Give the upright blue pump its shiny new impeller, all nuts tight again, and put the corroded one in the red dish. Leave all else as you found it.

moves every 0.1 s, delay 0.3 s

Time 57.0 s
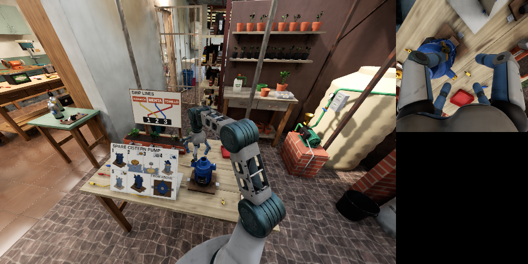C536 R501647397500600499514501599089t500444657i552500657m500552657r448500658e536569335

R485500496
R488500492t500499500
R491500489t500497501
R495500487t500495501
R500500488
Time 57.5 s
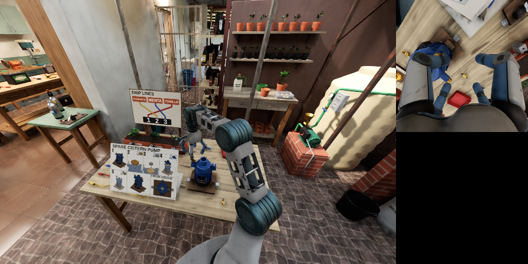C536 R495647397500600500514500599080t500453657i552500657m500552657r448500658e533571337

R503499489
R501493494t500499500
R499488498t500499500
R498484500
R499483500
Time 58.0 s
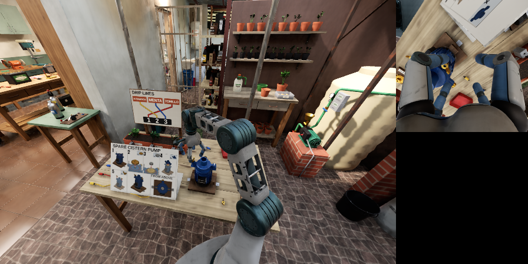C536 R495646391500600500514500599085t500448658i552500657m500552657r448500658e534568333

R500488500
hold
hold
hold
R501499497500507500500t500512500i488500500m500488500r512500500e503502498
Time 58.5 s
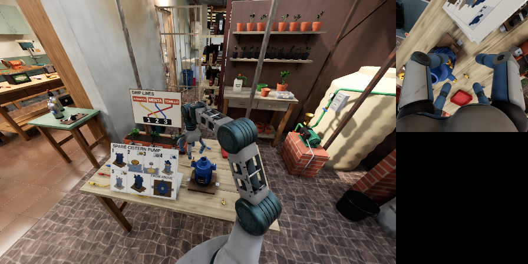C536 R494639391500600500514500599086t500448658i552500657m500552657r448500658e534567331

R501498494500515500500
R502498492500519500500t500512500i488500500m500488500r512500500
R501499491500519500500t500513500i488500500m500488500r513500500
R502500491500518500500t500513500i488500500m500488500r513500500
R502501491500518500500t500508500i488500500m500488500r512500500
R502502492500518500500t500504498i494500498m500494498r506500498
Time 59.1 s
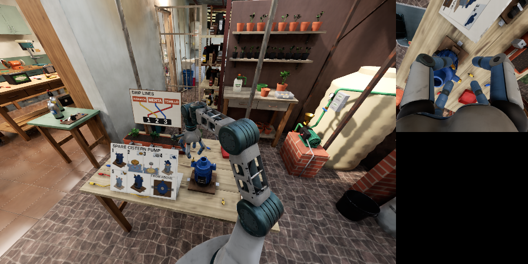C536 R494639389500600500531500595064t500459658i542500658m500542658r458500658e535567330

R502503492500518500500t500502500i496500500m500496500r504500500
R502504492500518500500t500504499i497500499m500497499r504500499
R502505492500518501500t500507498i492500497m500492497r509500497
R501506493500519501500t500499500i501500500m500501500r499500500
R501506495499518500500t500498501i501500501m500501501r498500501
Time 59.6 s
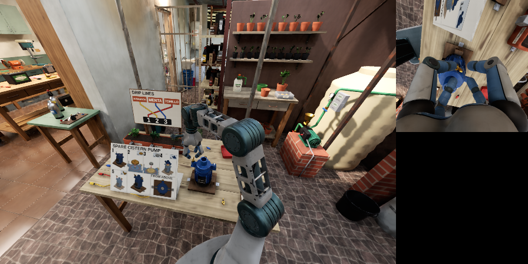C536 R495640384500600500562500579039t500471657i529500657m500529657r471500657e537564326

R500508497499514500500
R500511498500510500500
R501513499
R501513500500502500500
R500509500
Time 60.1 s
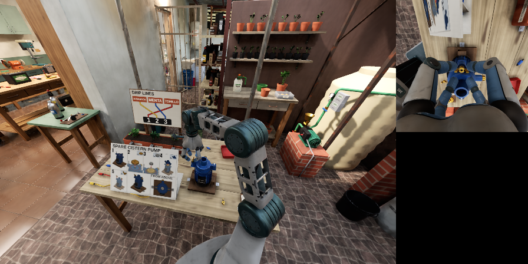C536 R496643381500600500583500555036t500472657i527500657m500528657r473500657e538564325

hold
hold
hold
Rt500505500i495500500m500495500r505500500
hold
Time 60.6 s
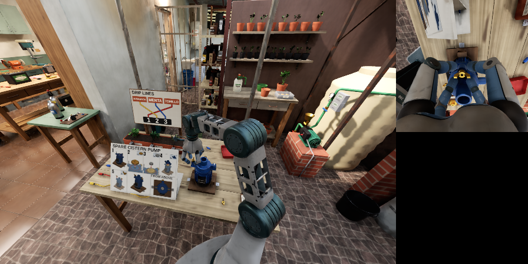C536 R496648381500600500586500551037t500472657i528500657m500528657r472500657e538564325

Rt500505500i495500500r505500500
Rt500505500i495500500m500495500r505500500
Rt500505500i495500500m500495500r505500500
Rt500505500i495500500m500495500r505500500
Rt500505500i495500500m500495500r505500500
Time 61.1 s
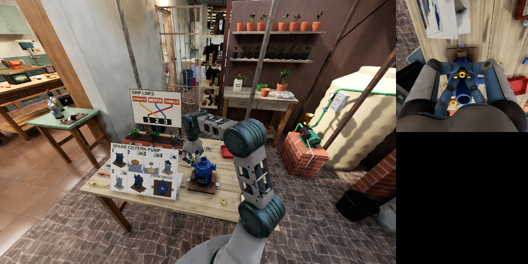C536 R496648381500600500586500551027t500477658i523500657m500523657r477500658e538564325

Rt500505500i495500500m500495500r505500500
Rt500505500i495500500m500495500r505500500
Rt500501500i495500500m500499500r501500500
Rt500503498i496500498m500496498r505500498
Rt500506496i491500494m500490494r510500494
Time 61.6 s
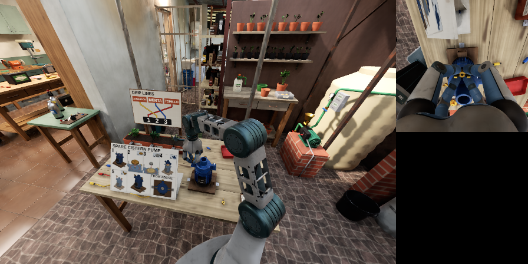C536 R496648381500600500586500551013t500485658i516500658m500517658r484500658e538564325

Rt500508495i489500493m500487493r513500493
Rm500488494
Rt500507497i489500494
Rm500488494
Rt500507497
hold
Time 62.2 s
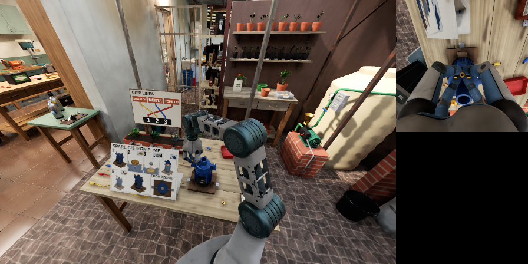C536 R496648381500600500586500551011t500486657i515500657m500516657r485500657e538564325

Ri488500494m500487493r513500493
R500499500t500508496
R500491500
R501482500
R503476498
R508474496500499500500
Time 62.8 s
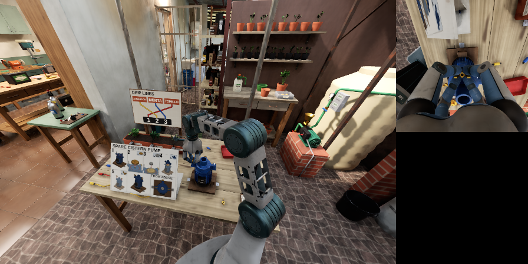C536 R496648381500600500586500551011t500486657i515500657m500515657r485500657e538564325

R518478492
R528484488500498500500
R538490484500498500500
R544495481500497500500
R546503480
